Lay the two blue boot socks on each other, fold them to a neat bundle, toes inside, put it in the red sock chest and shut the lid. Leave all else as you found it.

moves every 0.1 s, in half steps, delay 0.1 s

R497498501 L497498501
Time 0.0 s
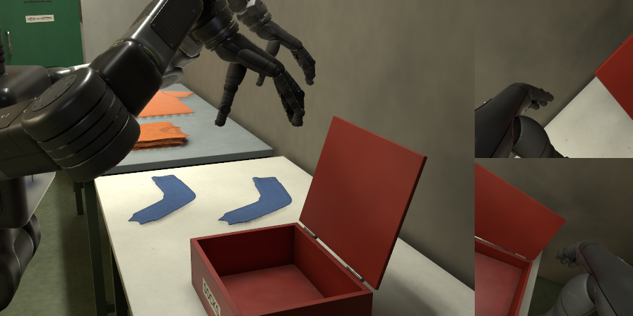C518 R510552467500600500599500512096t515488623i521606624m504606625r487607622l472604602e460536396 L529555572500600500401500488096t515512623i521394624m504394625r487393622l472396602e451551607

R497502501 L497504501e505510496
R499516502e509528504 L500516500e510532492
R500532500e516552505 L500534500e517556489
R500550500e520568506 L500548500e519574489
R501556498e518568502 L500556500e517578492
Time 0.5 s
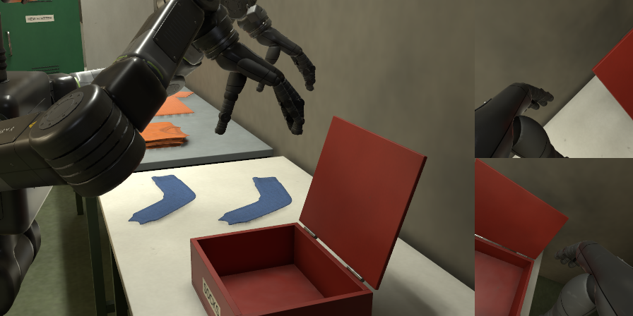C518 R510558467500600500599500512096t515488623i521606624m504606625r487607622l472604602e462545397 L529562572500600500401500488096t515512623i521394624m504394625r487393622l472396602e454560605

R500550500e513560502 L498550499e516568494
R497548501500500500500e513558502 L497550501e516564494
R497536501e514548504 L497538501e515554495
R497536501e514548504 L497536501499500502500e515550495
R497536501e514548504 L497536501e518552495
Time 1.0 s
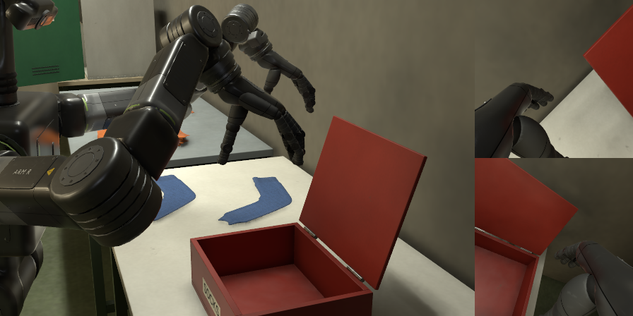C518 R510570467500600500599500512096t515488623i521606624m504606625r487607622l472604602e465558397 L529573572500600500401499488096t515512623i521394624m504394625r487393622l472396602e457576604

R497542501e517554504 L497542501e519560493
R497540501e517554504 L498540499e519560493
R497536501e517552504 L498536499e519556493
R496530499e518548505 L496528499501500498500e522552493
R494516498e517538506 L493516500e521542490
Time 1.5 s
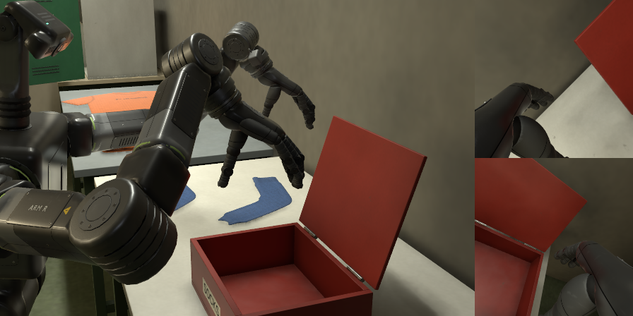C518 R510580467500600500599500512096t515488623i521606624m504606625r487607622l472604602e469571398 L529583572499600500401499488096t515512623i521394624m504394625r487393622l472396602e462590603

R493502500e510520507 L493502500e515522491
Le507504493
hold
R497500501 L497500501
hold
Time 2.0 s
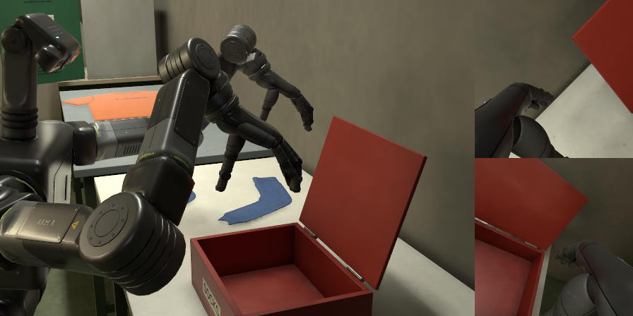C518 R509580467500600500599500512096t515488623i521606624m504606625r487607622l472604602e470573398 L528583572500600500401500488096t515512623i521394624m504394625r487393622l472396602e463592602

hold
B499504499
B497512496
B494522492
B492532489
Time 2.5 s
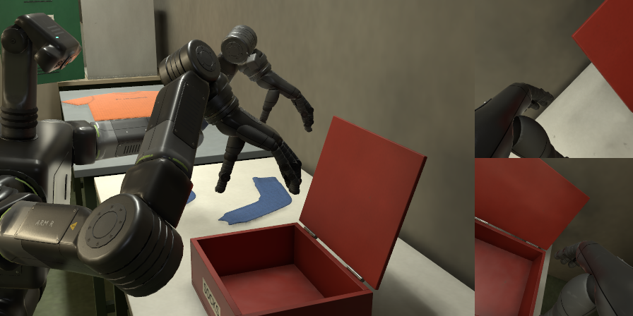C518 R508580469499600501599501511096t515488623i521606624m504606625r487607622l472604602e468573402 L528583573499600500401500489096t515512623i521394624m504394625r487393622l472396602e463593605

B490541487
B488549485
B486555482
B485560480
B485563479
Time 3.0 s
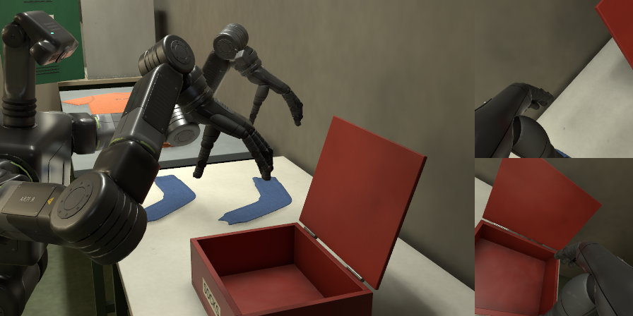C518 R496580489500600500600500505096t515488623i521606624m504606625r487607622l472604602e452573423 L522583592500600500400500495096t515512623i521394624m504394625r487393622l472396602e459593627

B484566478
B484567478
B484567478
B484566478
B485561480
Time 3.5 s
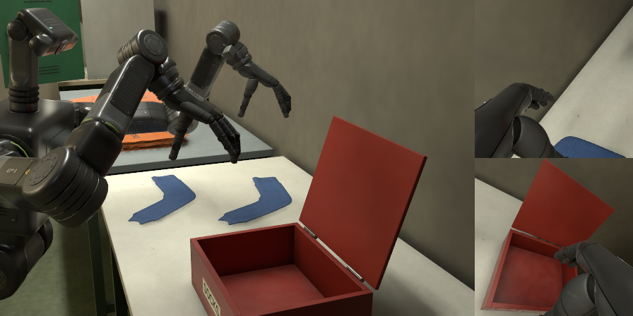C518 R482580515500600500600500497096t515488623i521606624m504606625r487607622l472604602e433573453 L517583615500600500400500503096t515512623i521394624m504394625r487393622l472396602e457592655

B486557481
B488551483
B489544485
B491535489
B493526491
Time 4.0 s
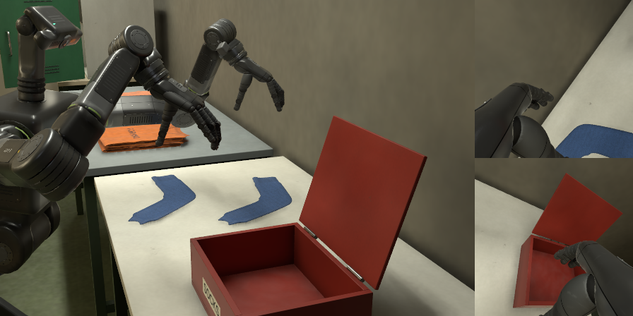C518 R474580535499600500600500491096t515488623i521606624m504606625r487607622l472604602e421573475 L514584633500600500400500509096t515512623i521394624m504394625r487393622l472396602e457593675

B496517494
B498508497
hold
hold
hold
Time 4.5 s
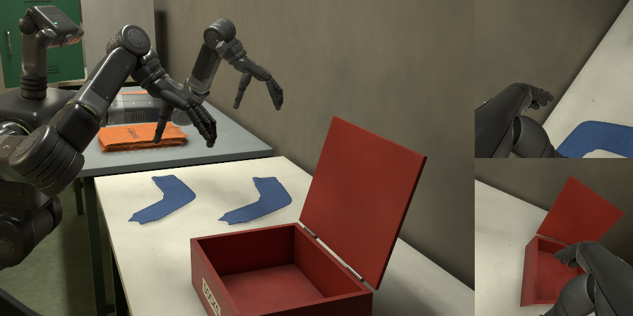C518 R472580537499600500599501490096t515488623i521606624m504606625r487607622l472604602e419573479 L514583635500600500401500510096t515512623i521394624m504394625r487393622l472396602e457592679

hold
hold
hold
hold
hold
Rt500505501i500495501m500495500r500495500l500497502 L498504506500504500500t500495501i500505501m500505500r500505500l500503502
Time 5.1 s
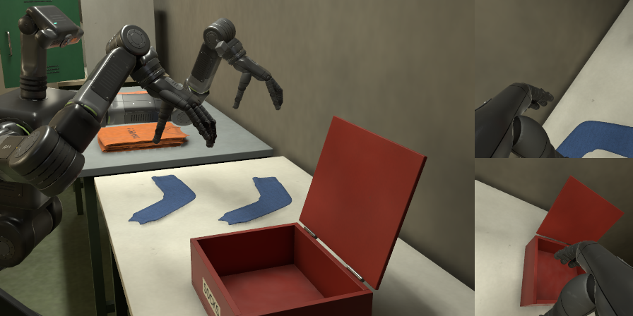C518 R472580537499600500599501490096t515488623i521606624m504606625r487607622l472604602e419573479 L514583635500600500401500510096t515512623i521394624m504394625r487393622l472396602e457593679

Rt500510501i500490501m500489500r500489500l500492504 L500514514500510500500t500490501i500510501m500511500r500511500l500508504e491506525
Rt500511501i500488501m500488500r500488500l500491504 L501532527500520500500t500489501i500512501m500512500r500512500l500509504e479510551
Rt500513500i500488500m500488500r500488500l501492504 L504546538500528500500t500487500i500512500m500512500r500512500l501508504e470512569
Rt500512500i500489500m500488500r500488500l501494503 L506556547498536499500t500488500i500511500m500512500r500512500l501506503e465530565
Rt500512500i500489500m500488500r500488500l500490502 L508562550498540499500t500488500i500511500m500512500r500512500l500510502e467540555
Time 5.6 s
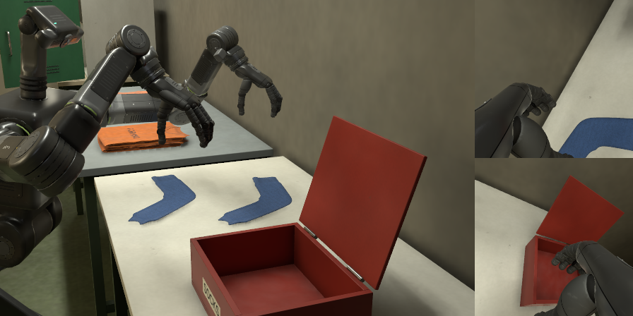C518 R472580537499600500599501490069t515505624i521588626m504589625r488589622l472593608e419573479 L515592642499600500404499528069t515495624i521412626m504411625r488411622l473406608e452596690

Rt500513500i500489500m500488500r500488500l500489502 L508564550498540499500t500498500i500501500m500503500r500506500e468542546
Rt500511500i500489500m500488500r500488500l500489500 L508566550500540500500t500487500i500505500m500502500r500505500l500507500
Rt500510500i500488500m500488500r500488500l500489500 L507564552500540500500t500499500i500502500m500502500r500502500l500501500
Rt500508500i500494500m500495500r500495500l500490500 L507564552500542500500t500497500i500504500m500505500r500504500l500504500
Rt500502500i500495500m500495500r500496500l500495500 L507564552500540500500t500500499i500501500m500502500l500503500
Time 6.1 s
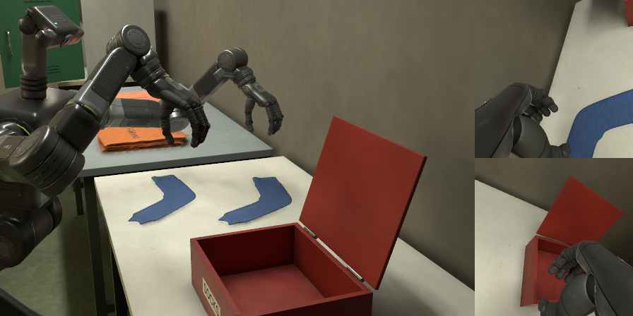C518 R472580537499600500599501490035t515521624i521571626m504571625r488571622l472575609e419573479 L518608654500600500419500559053t515486625i521419626m504418625r488419622l472417609e445605700

Rt500503500l500497500 L508566550500540500500t501482497i500509499m500503499
Rt500503499i500496499 L508566550500540500500t500499500i500502500m500502500
Rt501513497i500493498m500496499 L508566550500542500500t500492499i500506499m500505499
Rt500502500i500499500m500499500 L507566552500542500500t499508501i500497500m500501500
Rt500498501i500503501m500501500 L508564550501542498500i500498500
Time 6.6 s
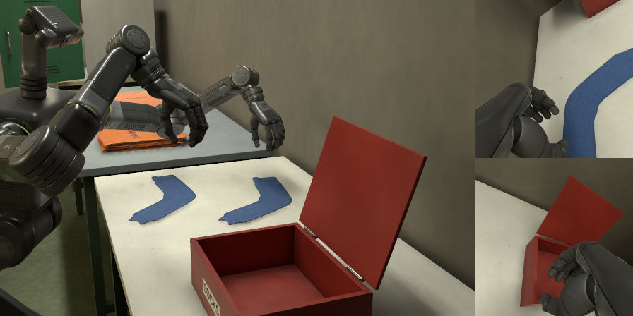C518 R472580537500600500599500490021t516530623i521565624m504567625r488570622l472572609e419573479 L520625667499600500444500583039t515478624i521425625m504423625r488421622l473419609e442610702

L508564550501540498500
L507562548500540500500
L507560545500538500500
L505552539501536498500
L503540533501526498500
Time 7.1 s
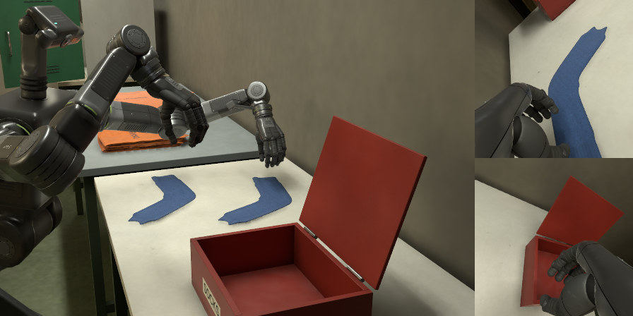C518 R472580538499600500599501490029t515525624i521569626m504569625r488570622l472572609e419573479 L522640678499600500473500596047t515484624i521422625m504422625r488421622l473419609e445609698

L503524521501518498500
L500510512
hold
hold
hold
hold
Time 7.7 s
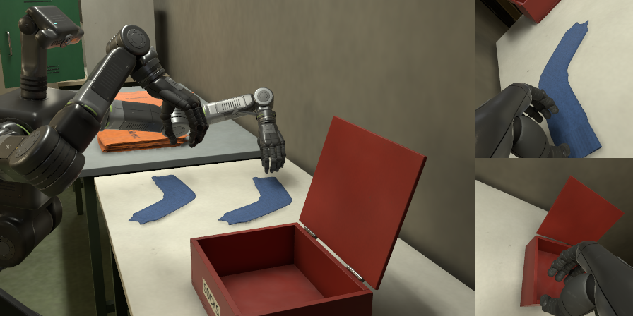C518 R472580537499600500599501490029t515525624i521569626m504569625r488570622l472572609e419573479 L523644681500600500481500598047t515484624i521422625m504422625r488421622l473419609e447607696

hold
R497498498 L497496498
R497496498
hold
R496496499 L497496498
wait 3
R499500502
R497502508503498499500
R498504518506496502500
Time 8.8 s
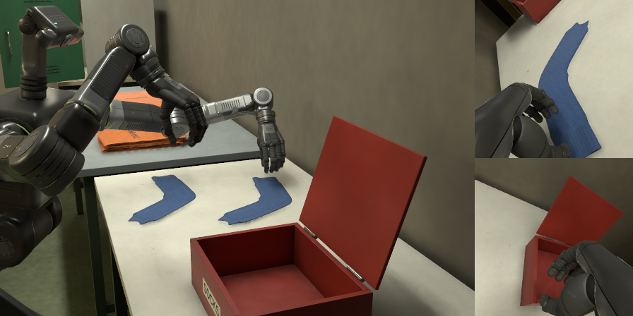C518 R472580538500600500599500490029t515525624i521569626m504569625r488570622l472572609e419573479 L523643681500600500481500598047t515484624i521422625m504422625r488421622l473419609e447608696

R498506529511494502500e503500502
R497508541514492504500e502492504
R493512551519490508500e504494505
R490512560523488508500e507498507
R486516570528488511500e509500508
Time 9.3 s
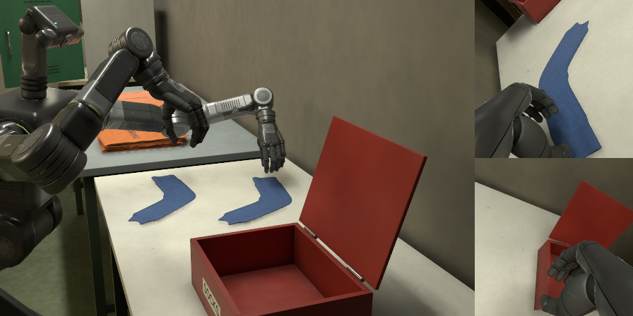C518 R471582547495599511600505496029t515525624i521569626m504569625r488570622l472572609e420572480 L523643681500600500481500598047t515484624i521422625m504422625r488421622l473419609e447608696

R481514581532488513500e511496512
R476514589536488518500e511494512
R468512596541490522500e513498513
R463508600545492527500e511494512
R459504604548492533500e511492512
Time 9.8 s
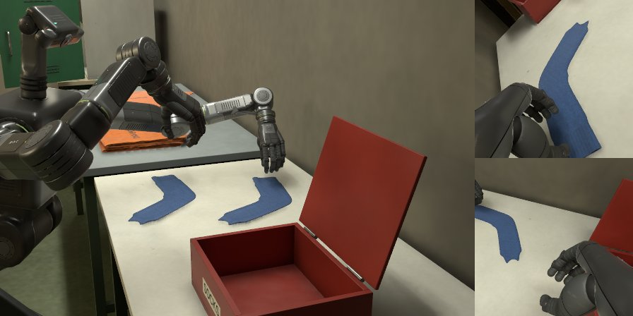C518 R466586570480590537598518509029t515525624i521569626m504569625r488570622l472572609e423571483 L523643681500600500481500598047t515484624i521422625m504422625r488421622l473419609e447607696

R454498604550496537500e513496513
R451486604553500544500e517498518
R450478603556504550500e517496521
R455472599556510558500e516492520
R463466593556514565500e514490519
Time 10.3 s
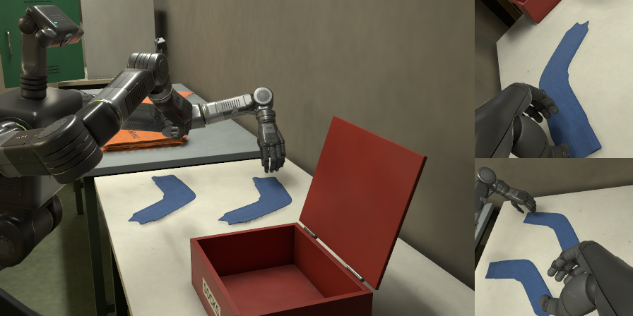C518 R454583597453555569586544524029t515525624i521569626m504569625r488570622l472572609e427569488 L523643681500600500481500598047t515484624i521422625m504422625r488421622l473419609e447607696

R476458585554520571500e516494520
R492454578554526575500e518494524
R510456569552532581500e518496524
R532462557550538585500e516494523
R553470547547546590500e515490524
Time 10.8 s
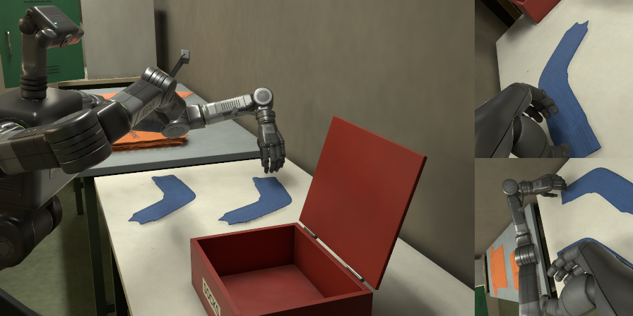C518 R452571617456489589555575536029t515525624i521569626m504569625r488570622l472572609e431567493 L523644681500600500481500598047t515484624i521422625m504422625r488421622l473419609e447607696

R574488534543552592500e515490524
R592506517540556593500e517490525
R609524501539562597500
R626518489543568607500
R624488485552564615500
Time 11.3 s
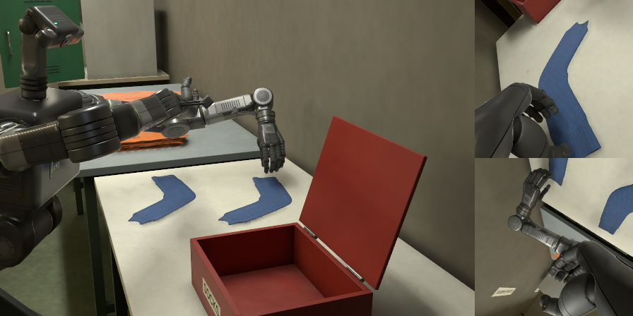C518 R476569623526448581509585552029t515525624i521569626m504569625r488570622l472572609e435565499 L523644681500600500481500598047t515484624i521422625m504422625r488421622l473419609e447608696

R611460486562556617500e512466544
R593452489569548614500e510462547
R578456491573546612500e507460548
R559466493577544609500e508470546
R543474497577542605500e508474546
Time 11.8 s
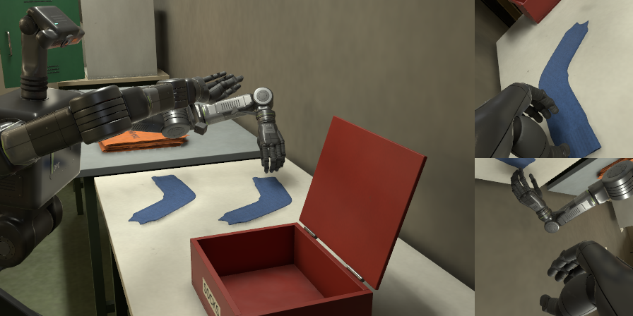C518 R504563618593480530478534591029t515525624i521569626m504569625r488570622l472572609e437557510 L523643681500600500481500598047t515484624i521422625m504422625r488421622l473419609e447608696

R529482502579542602500e507476545
R513488509578542601500e504474545
R500492514577540598500e503474547
R491496518573542593500e501476543
R489508510565548587500e498474544
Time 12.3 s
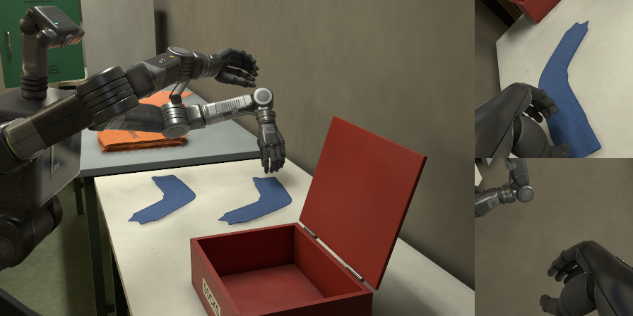C518 R509563619585552507515463592029t515525624i521569626m504569625r488570622l472572609e438551521 L523644681500600500481500598047t515484624i521422625m504422625r488421622l473419609e447608696

R493524493551558579500e493470543
R497538472539568573500e490468541
R497544457528574563500e488468540
R493542448525576554500e488470537
R488536445520576546500e486470536 L497498498
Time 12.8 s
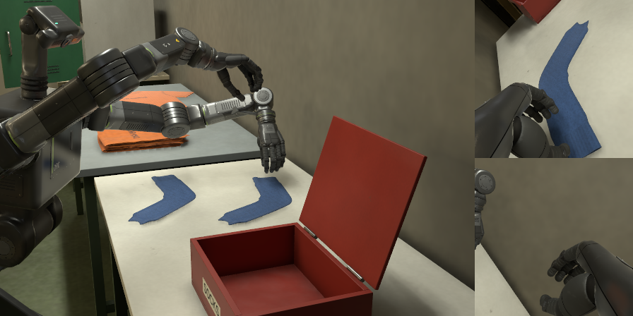C518 R506573615541591500579464549029t515525624i521569626m504569625r488570622l472572609e435543530 L523643681500600500481500598047t515484624i521422625m504422625r488421622l473419609e447607696

R483528446517576540500e486474536
R479518451514572533500e484474535
R477512454511568526500e485478533
R475506458509564520500e487480532
R473502461506558516500e488482530
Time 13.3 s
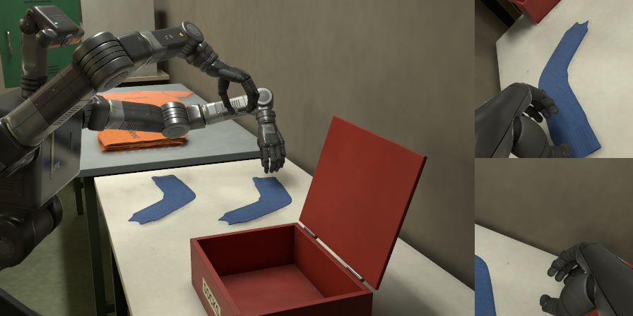C518 R501579603512599498599488488029t515525624i521569626m504569625r488570622l472572609e432537537 L523644681500600500481500598047t515484624i521422625m504422625r488421622l473419609e447608696

R473498464506552513500e488484526
R475496469505546510500e489486524
R477496473502540508500
R481496478501534506500
R483496482499528504500
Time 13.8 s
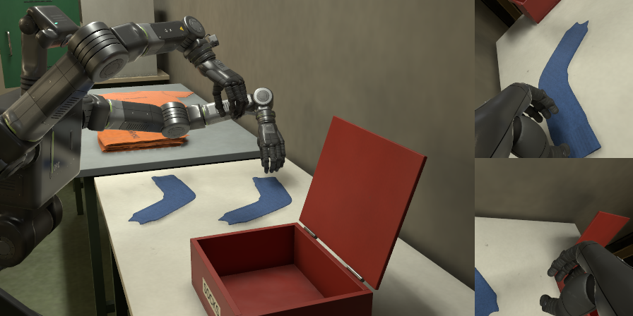C518 R495579596502600500587498450029t515525624i521569626m504569625r488570622l472572609e429534541 L523644681500600500481500598047t515484624i521422625m504422625r488421622l473419609e447608696

R487494487501520503500
R489496491501512503500
hold
R495498497500502500500
hold
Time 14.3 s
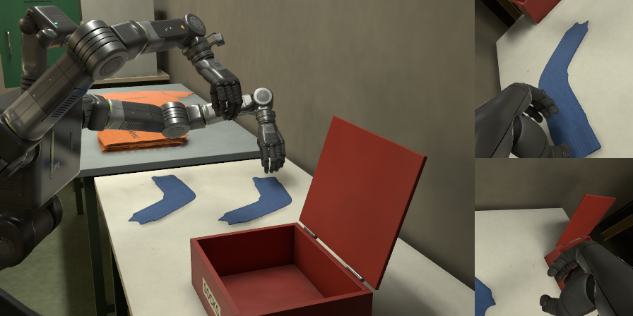C518 R493579594500600500579500439029t515525624i521569626m504569625r488570622l472572609e429533542 L523644681500600500481500598047t515484624i521422625m504422625r488421622l473419609e447608696

hold
R498508499500502500500
R501520503
R502544508500502500500e529534502
R504562512500504500500e543554499 L499498497
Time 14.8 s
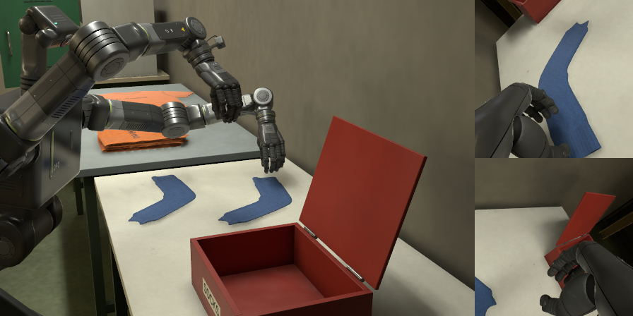C518 R493583594500600500579500438029t515525624i521569626m504569625r488570622l472572609e431536542 L523644681500600500481500598047t515484624i521422625m504422625r488421622l473419609e447608696

R505580515500506500500e553570503
R506588516500506500500e551576507
R502590518500504500500e548582507
R502588518500506500500e541582510
R504590519501506498500e537580520
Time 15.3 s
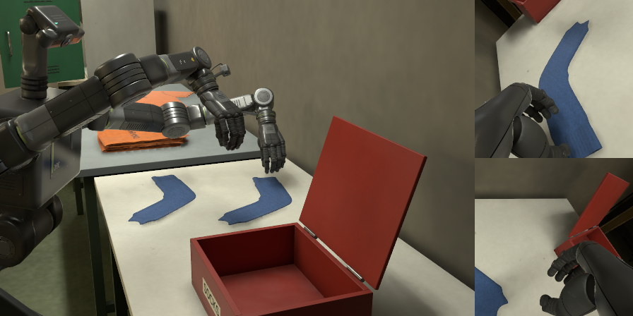C518 R495604599500600500576500435029t515525624i521569626m504569625r488570622l472572609e442554543 L523644681500600500481500598047t515484624i521422625m504422625r488421622l473419609e447608696

R505590518501506498500e530580520 Le501496498
R505590518500506500500e524572522 L497498498
R504590517500506500500e520572525
R505590518500506500500e517578525
R505588518501504498500e515584524
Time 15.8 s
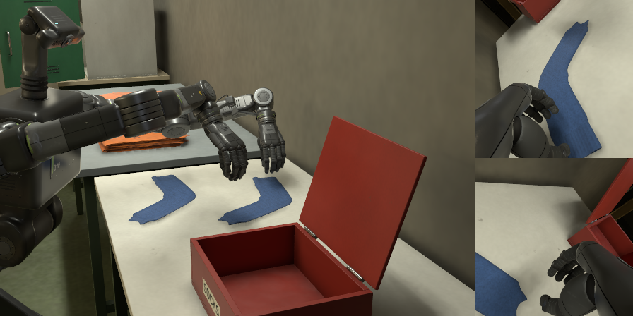C518 R497626604500600500572500431029t515525624i521569626m504569625r488570622l472572609e448572548 L523644681500600500481500598047t515484624i521422625m504422625r488421622l473419609e447607696

R505584515501504498500e511582526
R503576514500504500500
R501556510500504500500
R501536506e501534517
R501516503
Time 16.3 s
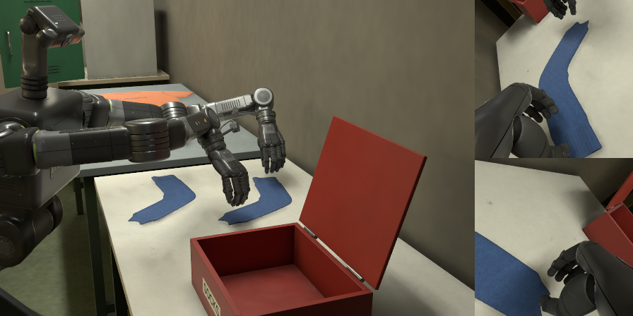C518 R498643607500600500570500429029t515525624i521569626m504569625r488570622l472572609e450586552 L523644681500600500481500598047t515484624i521422625m504422625r488421622l473419609e447607696

hold
hold
R497496498
hold
Rt500494500i500505500m500505500r500505500l500505500 L497498498500498500500t500495500i500505500m500504500r500505500l500506500
R498498499500494500500t500490500i500509500m500509500r500509500l500509500 L497496498500494500500
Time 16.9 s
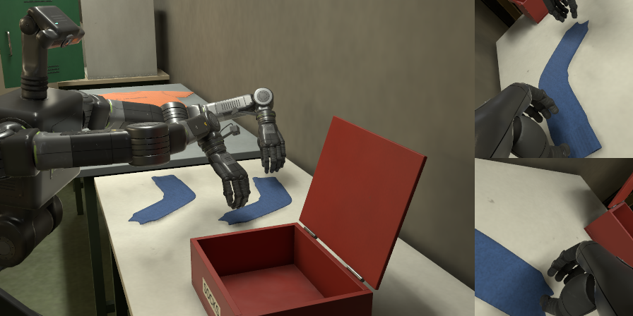C518 R498644607500600500570500429031t515524624i521570626m504570625r488571622l472573609e450587552 L523644681500600500481500598045t515483624i521423625m504423625r488422622l473421609e447608696

R498498499500486500500 L497496501500486500500t500495500i500505500m500504500r500505500l500506500
R498498499500476500500 L497496501500476500500t500496500i500505500m500504500r500505500l500505500
R497496501500468500500e503514473 L496498502500468500500t500496500i500504500m500504500
R499496502501462498500 L496498502500462500500m500504500r500503500l500502500
R499498502501460498500 L496496502500460500500t501491498i500505499m500502500
